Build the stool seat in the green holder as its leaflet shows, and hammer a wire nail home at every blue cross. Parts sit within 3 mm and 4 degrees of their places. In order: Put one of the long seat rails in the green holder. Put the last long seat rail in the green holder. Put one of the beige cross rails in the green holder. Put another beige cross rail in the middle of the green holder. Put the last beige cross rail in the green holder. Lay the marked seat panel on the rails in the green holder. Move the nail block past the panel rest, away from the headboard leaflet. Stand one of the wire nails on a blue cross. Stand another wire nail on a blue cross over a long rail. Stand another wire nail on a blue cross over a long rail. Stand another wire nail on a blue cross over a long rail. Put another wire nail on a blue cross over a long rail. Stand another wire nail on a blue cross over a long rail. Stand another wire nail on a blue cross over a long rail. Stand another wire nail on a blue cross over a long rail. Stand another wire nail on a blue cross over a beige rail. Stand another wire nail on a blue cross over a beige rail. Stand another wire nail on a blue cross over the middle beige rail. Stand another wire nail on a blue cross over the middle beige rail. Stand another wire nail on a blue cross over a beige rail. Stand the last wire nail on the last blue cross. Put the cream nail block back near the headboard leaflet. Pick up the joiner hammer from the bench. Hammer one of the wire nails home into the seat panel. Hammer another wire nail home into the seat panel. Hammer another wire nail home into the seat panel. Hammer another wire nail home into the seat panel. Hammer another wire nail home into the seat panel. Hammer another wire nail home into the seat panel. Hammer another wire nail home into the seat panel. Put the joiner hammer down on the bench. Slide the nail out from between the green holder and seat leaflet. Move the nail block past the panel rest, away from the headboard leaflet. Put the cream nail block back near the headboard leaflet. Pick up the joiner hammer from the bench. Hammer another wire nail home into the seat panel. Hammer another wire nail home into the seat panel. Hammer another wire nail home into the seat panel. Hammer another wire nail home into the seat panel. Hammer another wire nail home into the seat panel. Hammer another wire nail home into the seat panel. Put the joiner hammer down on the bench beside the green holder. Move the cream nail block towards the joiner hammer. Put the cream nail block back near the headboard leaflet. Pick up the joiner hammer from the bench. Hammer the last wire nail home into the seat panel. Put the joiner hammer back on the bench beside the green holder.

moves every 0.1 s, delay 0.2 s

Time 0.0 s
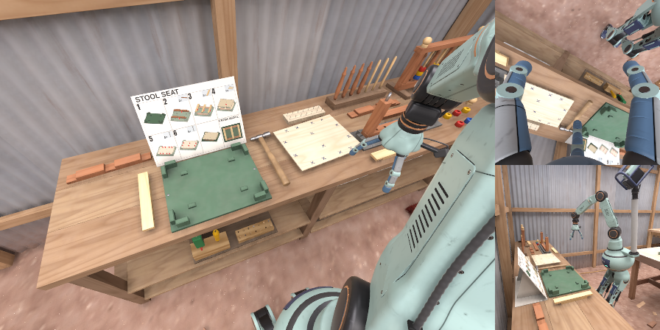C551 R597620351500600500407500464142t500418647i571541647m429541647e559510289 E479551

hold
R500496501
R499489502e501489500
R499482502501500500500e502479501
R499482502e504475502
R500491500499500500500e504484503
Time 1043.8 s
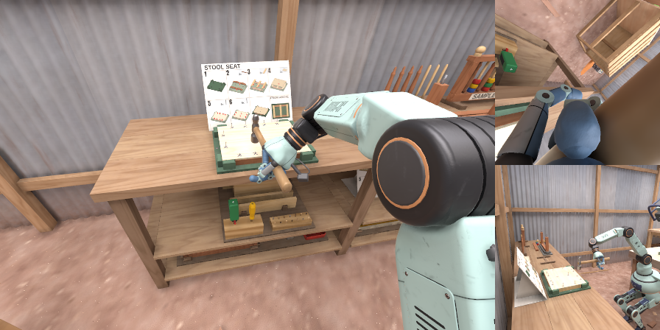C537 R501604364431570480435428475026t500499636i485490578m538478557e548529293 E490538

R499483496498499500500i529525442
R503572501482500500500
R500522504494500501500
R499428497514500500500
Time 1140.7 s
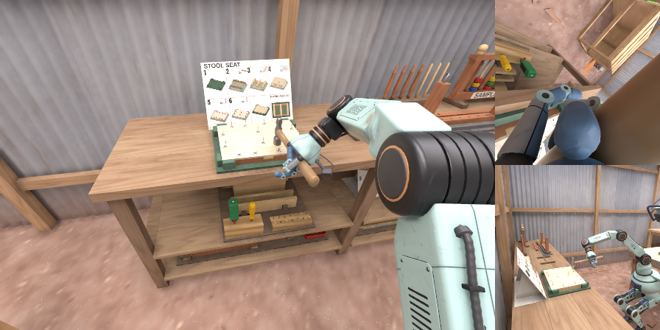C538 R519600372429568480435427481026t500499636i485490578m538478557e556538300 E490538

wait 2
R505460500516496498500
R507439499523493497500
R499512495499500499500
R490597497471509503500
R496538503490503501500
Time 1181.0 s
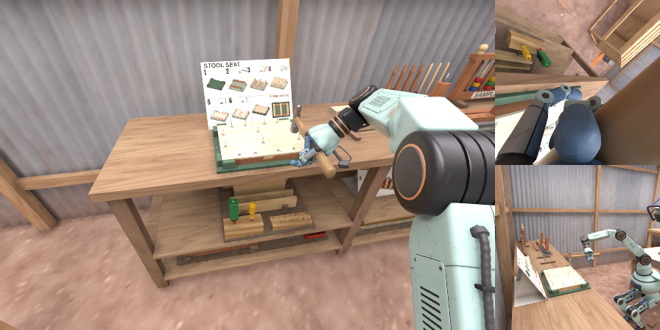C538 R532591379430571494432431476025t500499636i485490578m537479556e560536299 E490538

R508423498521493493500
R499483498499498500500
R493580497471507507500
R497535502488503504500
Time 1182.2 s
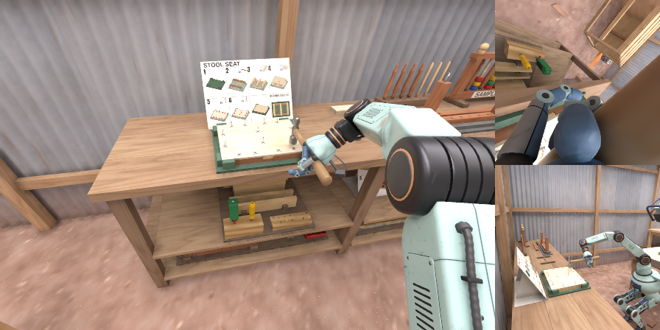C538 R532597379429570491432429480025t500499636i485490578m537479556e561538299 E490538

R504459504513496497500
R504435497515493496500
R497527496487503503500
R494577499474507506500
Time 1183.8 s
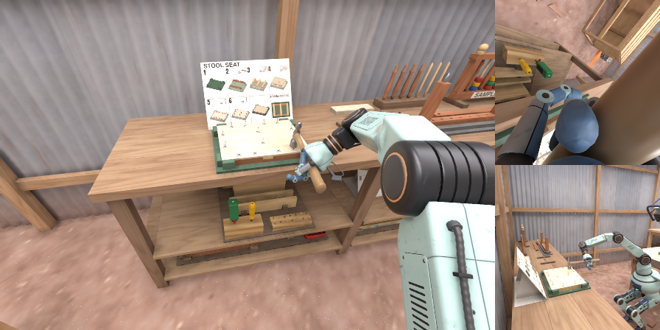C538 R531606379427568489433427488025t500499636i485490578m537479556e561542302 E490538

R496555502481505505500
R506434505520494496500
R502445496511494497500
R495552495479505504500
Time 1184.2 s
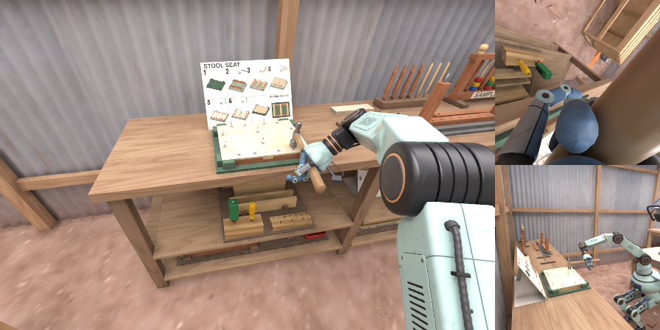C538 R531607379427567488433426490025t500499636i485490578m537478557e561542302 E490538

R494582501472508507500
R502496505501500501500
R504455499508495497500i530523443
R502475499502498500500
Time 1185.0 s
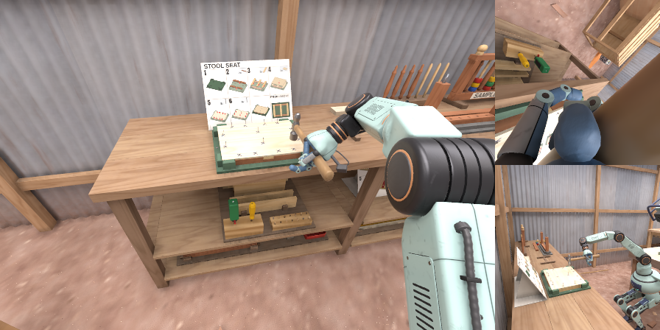C538 R531601379428568487433426487025t500499636i485490578m537479556e561542303 E490538

R501499500
R501498500503500499500
hold
R500498500503500499500
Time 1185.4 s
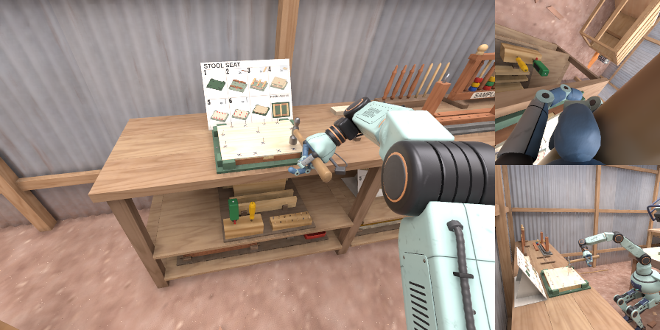C538 R531602379427566485434425491025t500499636i485490578m537479556e562544305 E490538

R500499500503500499500
hold
R501498500503500499500i529524443
hold
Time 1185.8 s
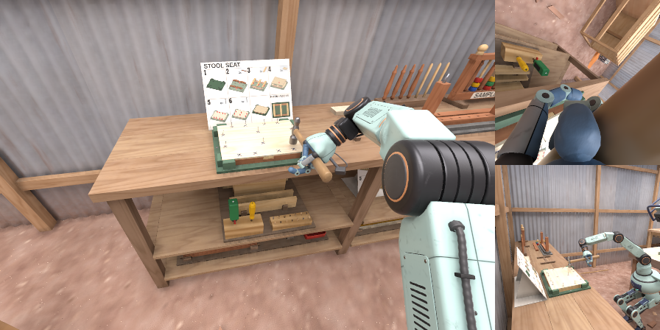C538 R531602379427567486434425490025t500499636i485490578m537479556e562544304 E490538

hold
R503462501515496495500
R505443500521493493500
R498514495498501498500
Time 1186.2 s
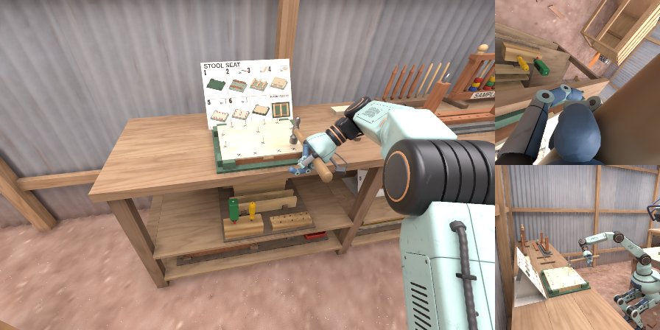C538 R531602379427567486434426489025t500499636i485490578m537479556e562543304 E490538

R491598496471510506500
R497537502490503502500
R509425502524493493500
R501463497506496499500
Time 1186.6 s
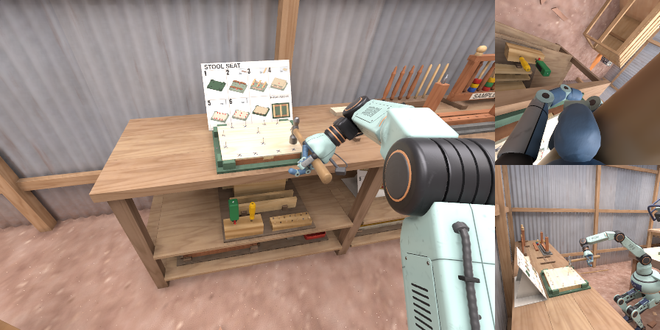C538 R530608379427566484434425493025t500499636i485490577m537478559e561545306 E490538

R493571495474507506500
R495556502481505504500
R507434504520493495500i529524443
R503446497510494497500
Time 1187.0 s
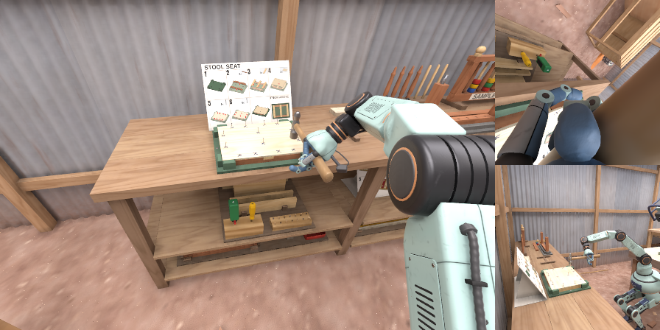C538 R530608379428568485433427492025t500499636i485490577m537478557e561544306 E490538

R495551495480506505500
R494570500477507506500
R504459504512495498500m442527463
R505434497515492496500
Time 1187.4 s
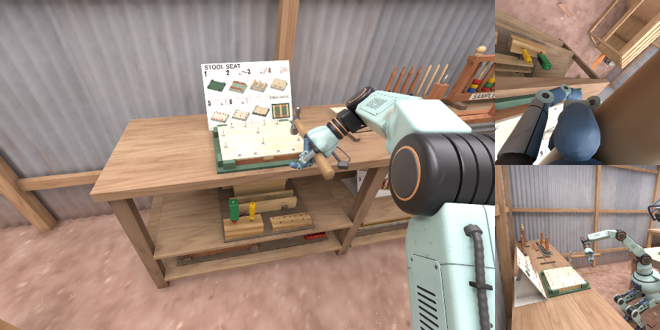C537 R531605379429569487432428489025t500499636i485490578m537478557e561543305 E490538

R497526495488504502500
R493577499475508505500
R502486504504498499500
R507427497519492494500
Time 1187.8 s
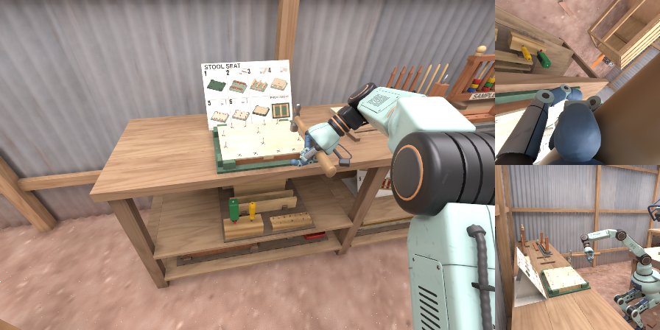C537 R531601380429570488432428486025t500499636i485490578m537479556e561541304 E490538

R498502496494501501500
R493580497473509507500m443528463
R500510503496501502500
R509422499522492493500
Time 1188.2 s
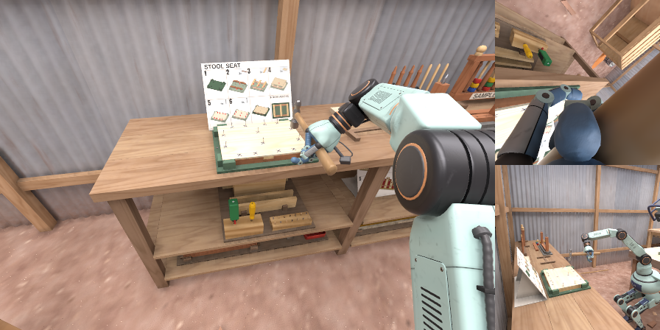C537 R531598380430571490431430483025t500499636i485490578m537479556e561540303 E490538

R500482498500498500500
R492580496471508507500
R497534502488503503500
R509423501523493493500
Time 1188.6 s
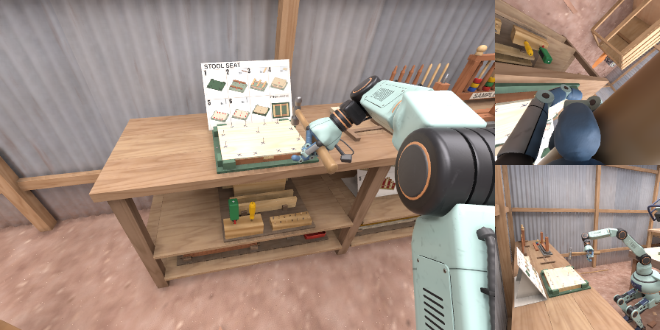C537 R532596380431572492431431479025t500499636i485490578m537478556e561538302 E490538

R502463498505496499500
R493570496473507506500
R495553502481505505500
R507435504520494496500
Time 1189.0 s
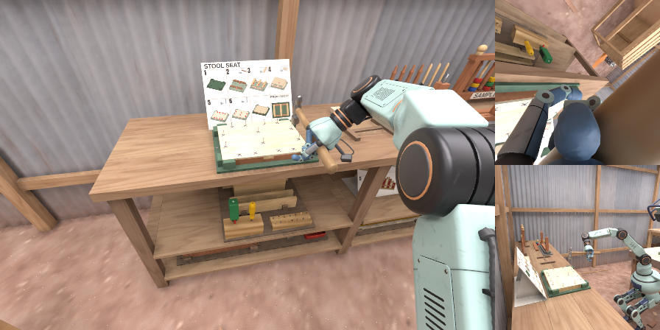C537 R532594380431572493431432477025t500499636i485490578m537478557e560537301 E490538

R503447497511494497500
R495553495480505504500
R494569500477506506500
R504458504513495498500i530523443
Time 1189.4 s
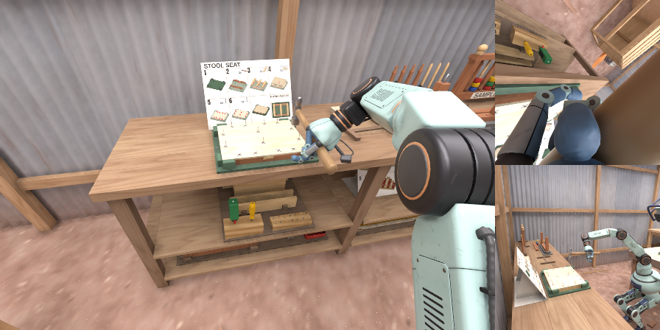C537 R532592380431572494430432477025t500499636i485490578m537478556e560537300 E490538

R505434498515493495500i530523443m442528462
R497526496488503502500
R494577499474508506500
R502486504504498500500
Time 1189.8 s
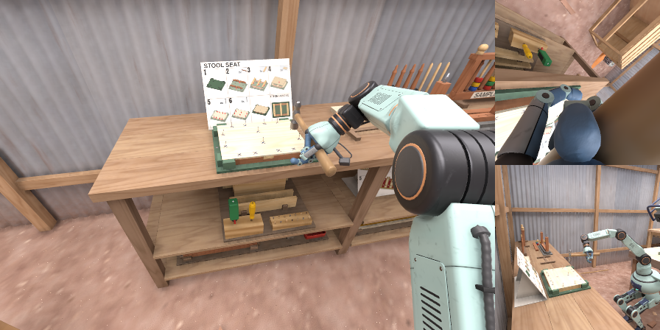C538 R532592380431573493430432476025t500499636i485490578m537478556e560537300 E490538

R507426498519492494500
R498503497494501501500
R492586498471509507500
R498539504487503504500
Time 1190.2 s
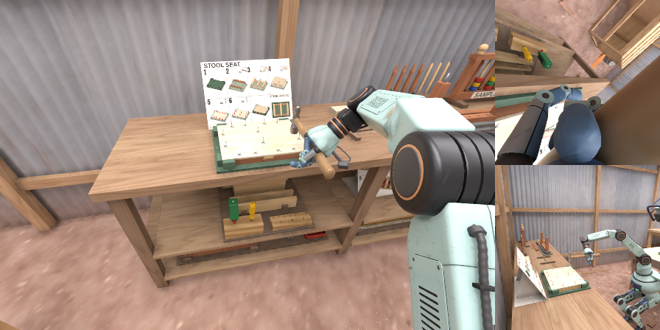C538 R532593380431572494431432476025t500499636i485490578m537478556e560536299 E490538

R506459501510496497500
hold
R501494500497500501500
R500510501495501501500
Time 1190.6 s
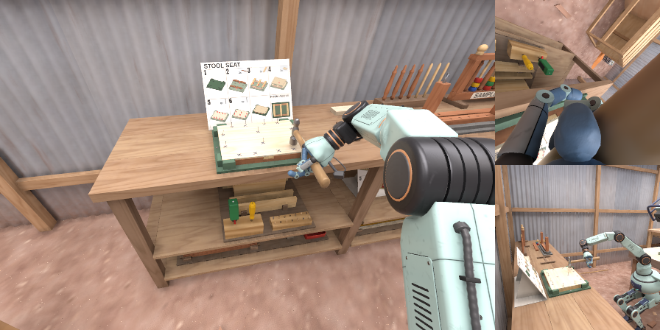C538 R531606380429570489432428486025t500499636i485490578m537478556e561540302 E490538

R500507500497500501500i530523443
R500502499499500501500
R500500500
Rm443528463
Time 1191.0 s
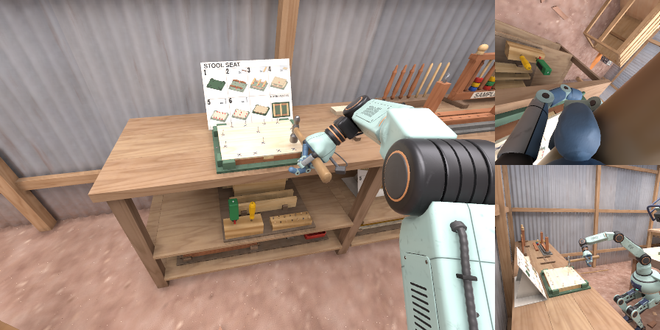C538 R531603380428568486433427488025t500499636i485490578m537478557e561543304 E490538

Ri530524443
hold
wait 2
R504460499515496496500
R506439497521493494500
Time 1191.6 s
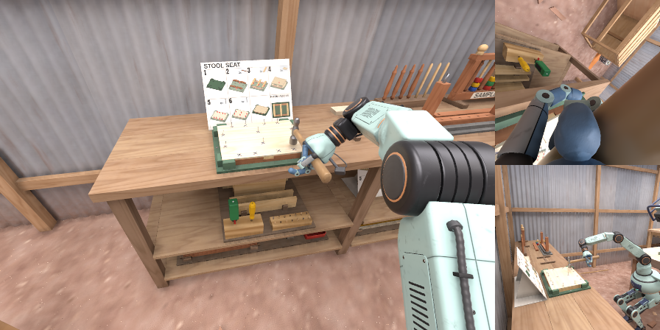C538 R531603380428568485433426489025t500499636i485490578m537478557e562544305 E490538

R498513494497501499500
R490598497471510506500
R497539502490503502500
R509424501524492493500
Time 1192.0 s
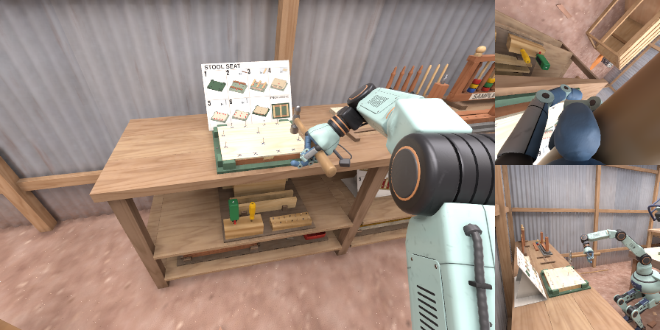C538 R531602379429569486432428488025t500499636i485490578m537478557e561539302 E490538

R501464498505496499500
R493574496473508506500
R496555501481505505500
R507434503520493496500
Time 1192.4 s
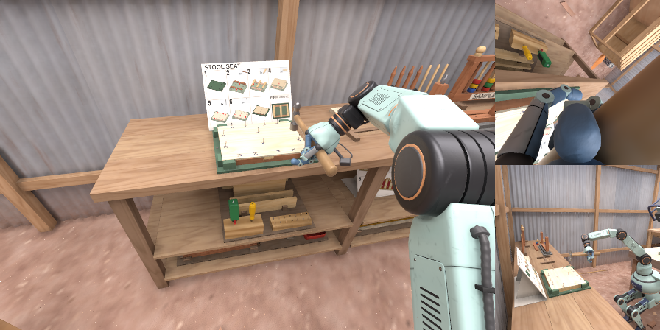C537 R531600379430571489431429483025t500499636i485490578m537478556e560537301 E490538

R503446497510494497500
R495551496480506504500
R494569501477507506500
R504460504512495498500
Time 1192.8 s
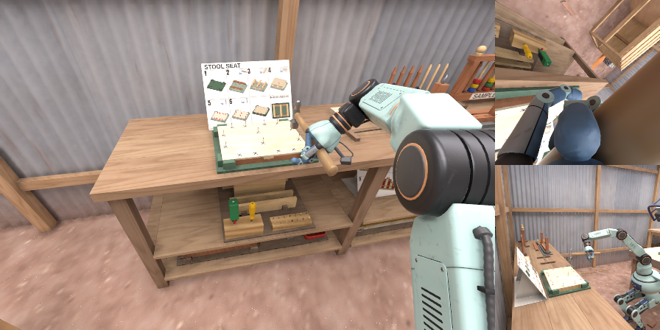C538 R532592380432573493431432476025t500499636i485490578m537478557e560537300 E490538

R505434497514492495500
R497527496487503502500
R493578499474508506500
R502486503504498500500
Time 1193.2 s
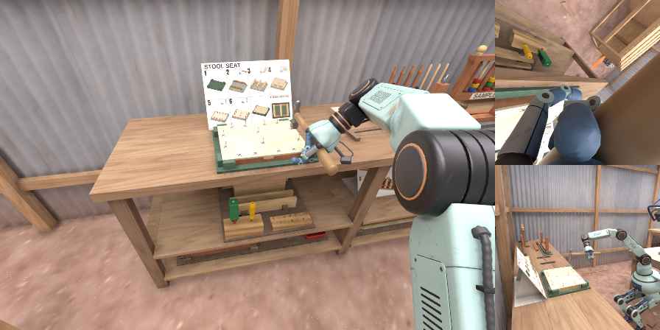C537 R532594380431572491431431478025t500499636i485490578m537478557e560537300 E490538

R507427498519492494500
R498503498494501501500
R492586497470509507500
R498538503487503504500
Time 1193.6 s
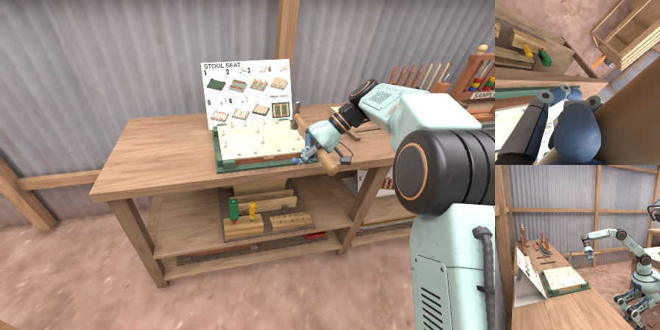C538 R532592380432573493431432475025t500499636i485490578m537478556e560537300 E490538

R506458501510496497500
hold
R501494501497499501500
R500511501494501502500
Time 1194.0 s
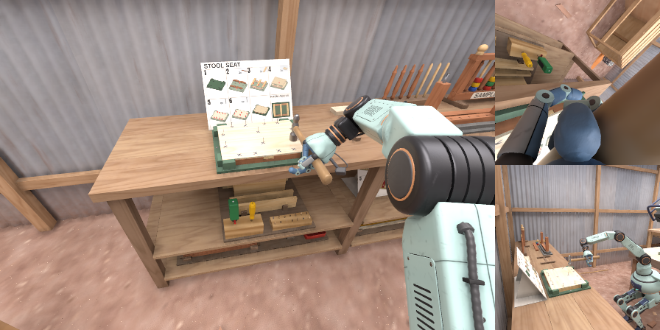C538 R531600380430571490432429482026t500499636i485490578m537478557e561541302 E490538

R500508500497501501500
Ri530524443
hold
R500498500
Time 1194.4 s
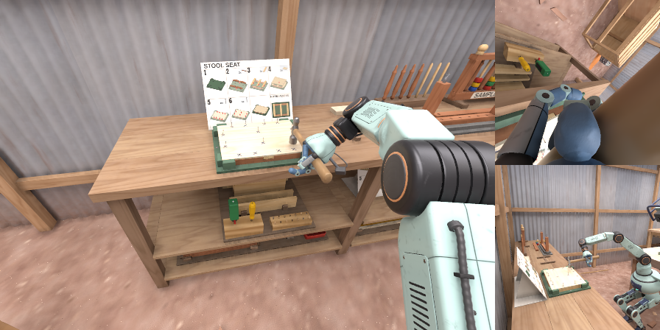C538 R531603379428568485433427488026t500499636i485490578m537478557e561544304 E490538

hold
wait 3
R492498498502499499500
R483496496
R473495494501498500500
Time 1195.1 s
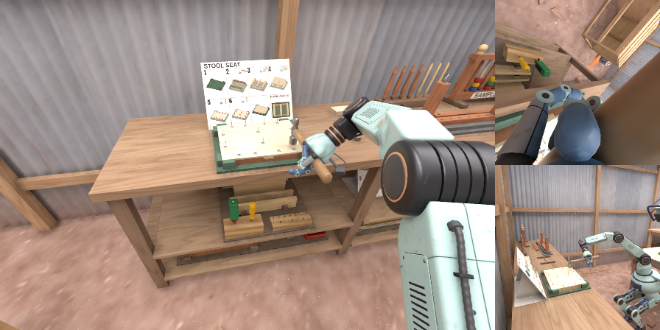C538 R531603379428568485433427488026t500499636i485490578m537478557e561544304 E490538

R466496492501497500500
R461496490502496499500i530523442
R459495490502496499500
R462496490501496500500
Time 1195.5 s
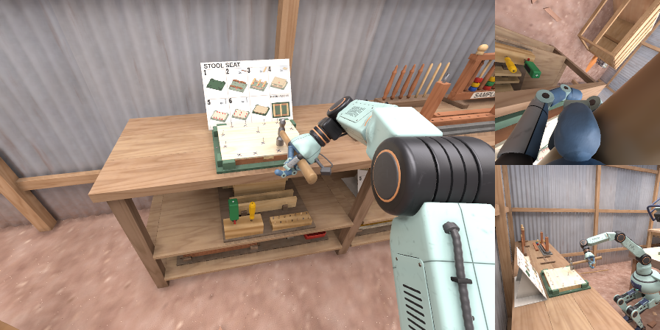C538 R518602376429568481434426487026t500499636i485490578m537478557e557542303 E490538

R467496492501497500500
R475499494502498500500
R485502496
R494502499
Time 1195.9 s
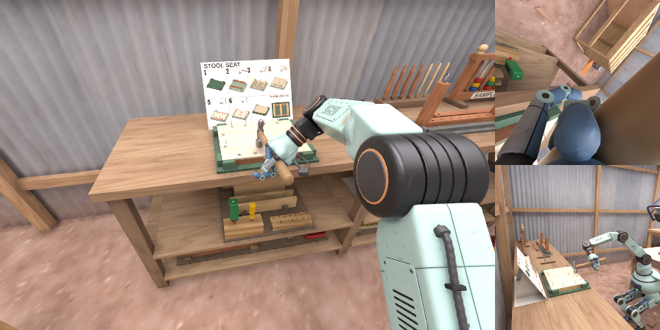C538 R502601371430567477434426484026t500499636i485490578m537478557e550539301 E490538

hold
hold
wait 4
R505463501516495497500
R508445501524492496500
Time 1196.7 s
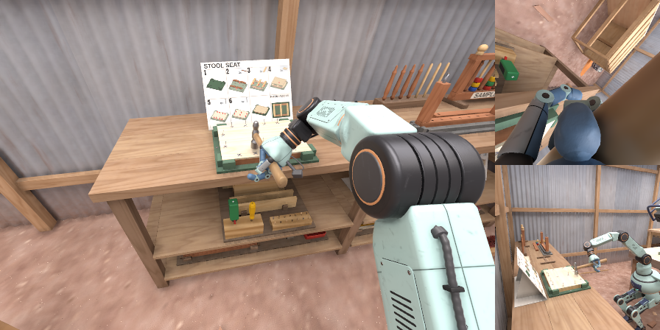C538 R499602371430567476435426484026t500499636i485490578m537478557e548539301 E490538

R500515496501501499500
R489598495472510502500
R495537502490503500500
R511425503524492496500m442528460
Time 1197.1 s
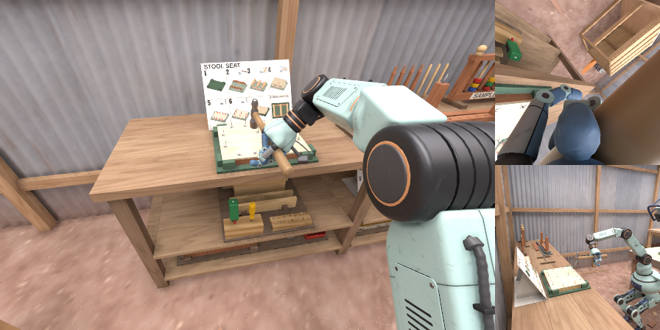C538 R501589372433572485434432467025t500499636i485490578m537478557e548535298 E490538

R503464498505496499500
R491572495473508503500
R493554501481505502500
R509435505520493498500
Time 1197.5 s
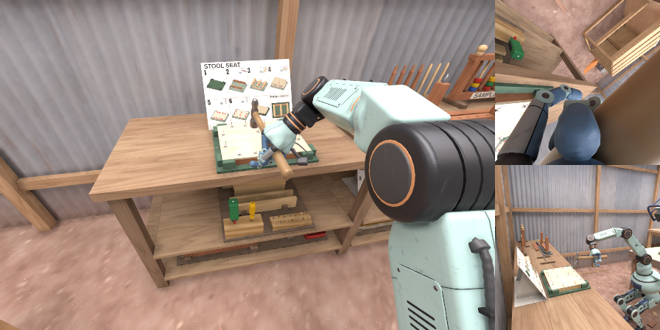C537 R501594372433573485433432469025t500499636i485490578m537479557e548533297 E490538

R506447497510494499500
R494553495479506502500
R491568500477507503500
R505460504512495499500
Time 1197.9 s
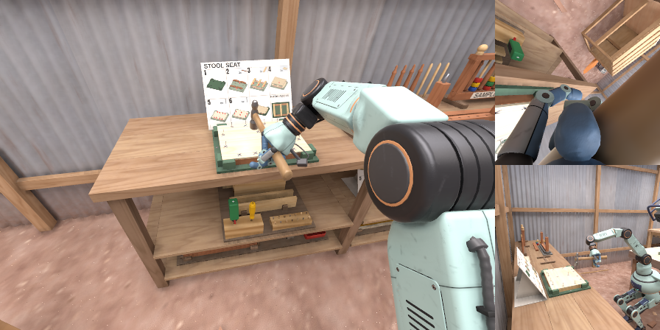C537 R501593372433573486433433468025t500499636i485490578m537479557e548533296 E490538

R508435497515492498500i530523443
R497528495486503501500
R491577498473508502500
R501488504503498500500
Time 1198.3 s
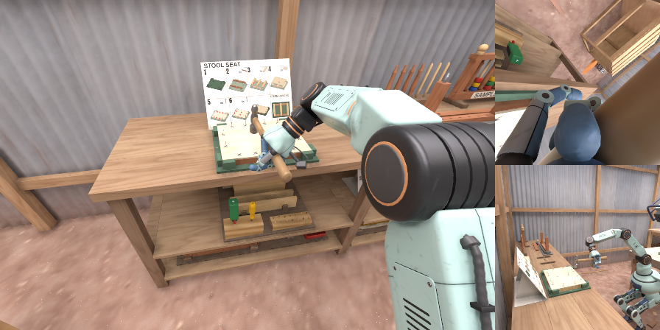C538 R501593372433573485434432468025t500499636i485490578m537479556e548533296 E490538

R510428498519492497500
R500502497494502501500
R490580496471509503500
R498513503495501501500m443528463
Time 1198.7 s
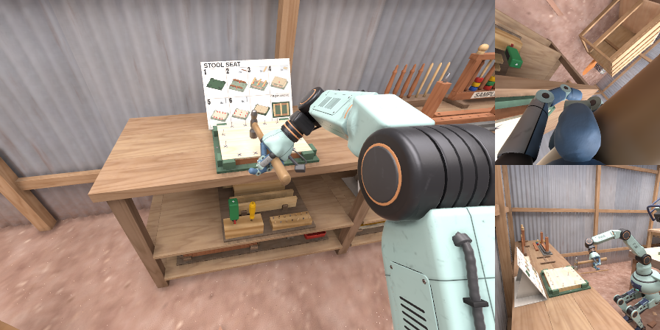C538 R501593371433573485434432468025t500499636i485490578m537478556e548533296 E490538

R511423500522491496500
R501483498498498500500
R491581495470509503500i529524443
R496535502488503502500
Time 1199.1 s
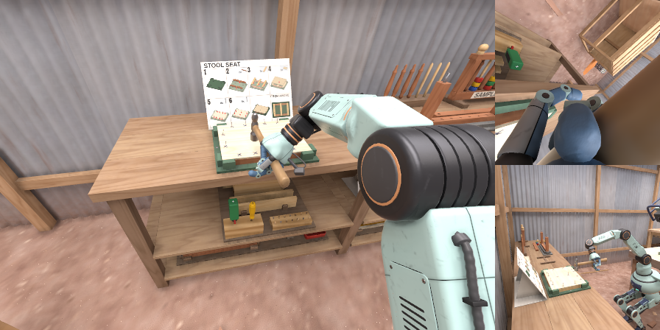C538 R500599371432571483433430473025t500499636i485490578m537478556e548533295 E490538

R511424502523492497500
R503463498504496500500
R491571495472508503500
R493555501481505502500
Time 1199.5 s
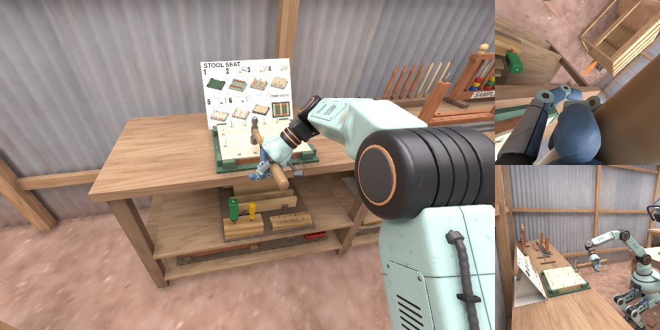C538 R501595371433573485434432469025t500499636i485490578m537478556e548533295 E490538

R508435504520493498500
R505447498509494499500
R494552495479506502500
R490581500473508503500
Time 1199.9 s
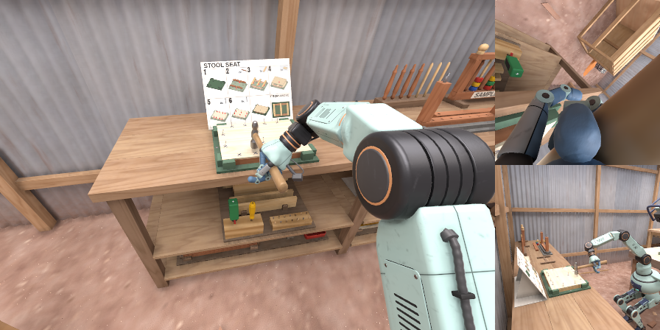C538 R500605370432570481433429478025t500499636i485490578m537478556e548534296 E490538

R501493505502498501500
R506456500507494499500m442528461
R503475502501498500500
R500503500495501501500
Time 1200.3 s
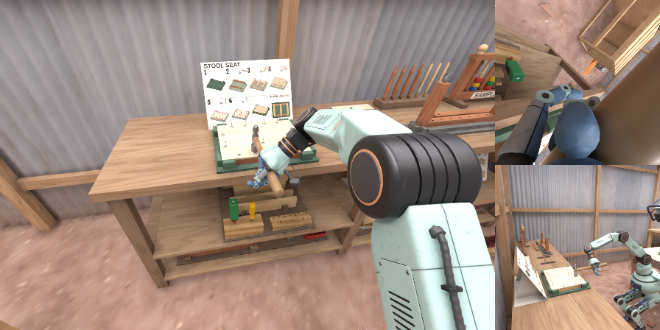C538 R499606371431570480433429479025t500499636i485490578m537478556e548538300 E490538

R499510500495501501500
R500504499
R500501499
R500499500
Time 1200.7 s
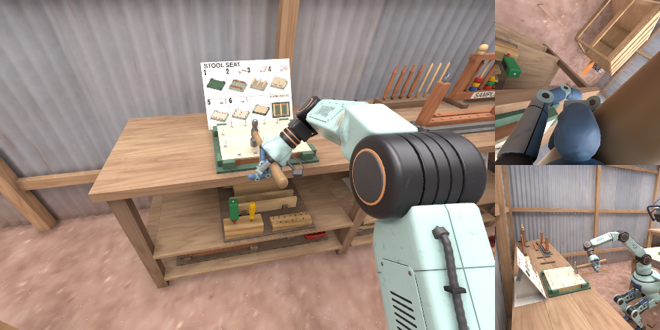C538 R500602371431569478434428480025t500499636i485490578m537478557e548539301 E490538

Ri529524443
hold
hold
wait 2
R505460500515496498500
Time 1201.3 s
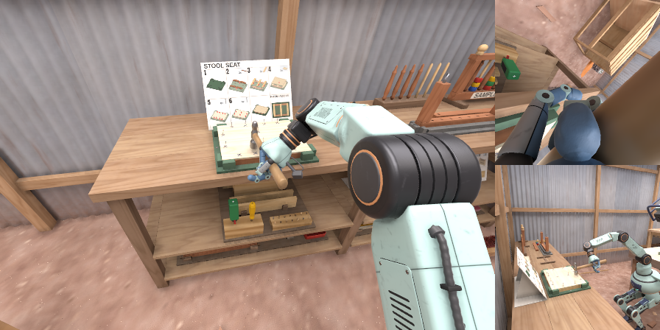C538 R500603371431569477434427481025t500499636i485490578m537478557e548540301 E490538

R508440498522494497500
R500512493498502499500
R489597494471511502500
R495538502490504501500
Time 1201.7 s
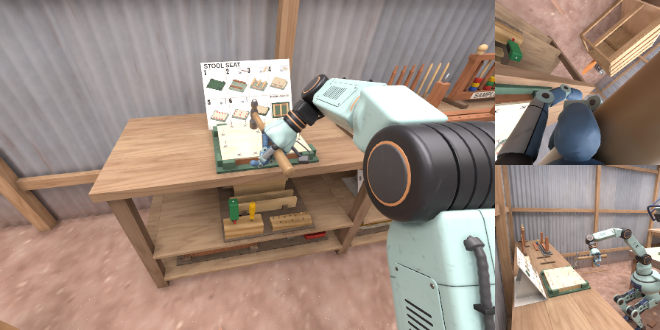C538 R501589371433573485434432467025t500499636i485490578m537478557e548533296 E490538

R511424502524492497500i530523443
R503464498505495499500
R491572495473508502500
R493555501481505502500
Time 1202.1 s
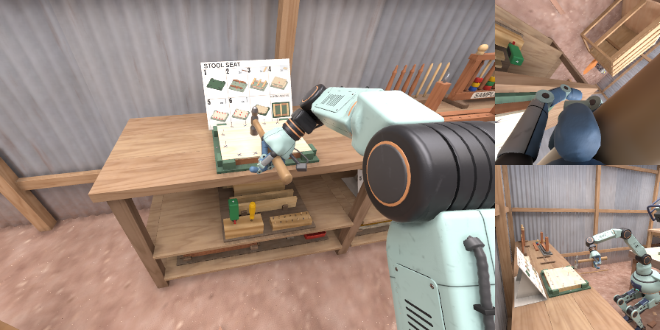C538 R501591371433573487434433466025t500499636i485490578m537478557e548533295 E490538

R509437505520493498500
R506447497510494499500
R493552494479506502500
R491569500476507502500
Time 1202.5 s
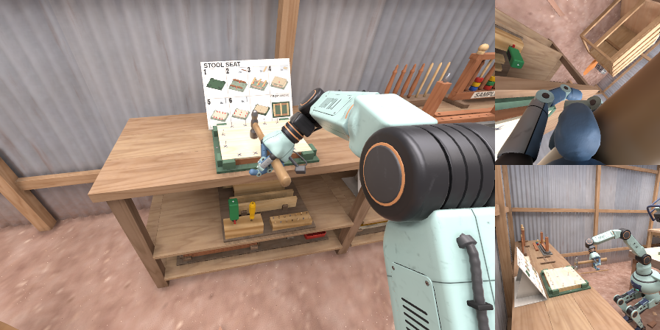C538 R501598371433572484433431471025t500499636i485490578m537478557e548534295 E490538

R505459505513495499500
R509436498515492498500
R497528496487503501500
R490578498474508502500
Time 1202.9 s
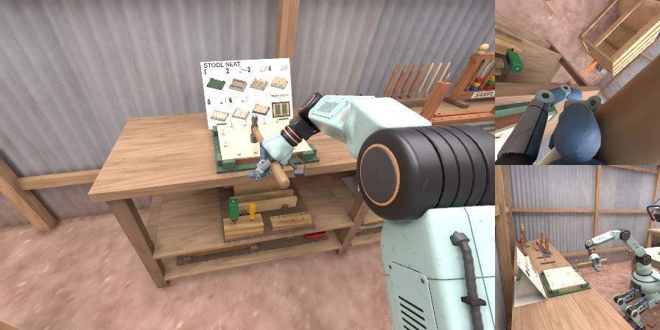C538 R501594371433573485434432469025t500499636i485490578m537479557e548535297 E490538

R501487503504498500500
R511428498519492497500
R499504497493501501500
R489587496469509503500
